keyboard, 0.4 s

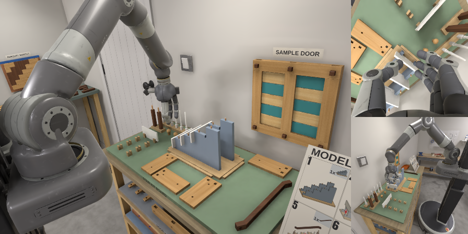R -81 462 1048, 1 100 7, 16 -7 99, 31, tips 0 -28 176, 30 26 178, 0 26 178, -30 26 178. Base. Camera 647, -4 41 91, 99 11 0

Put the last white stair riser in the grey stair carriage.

> a75 f30 w58 e24
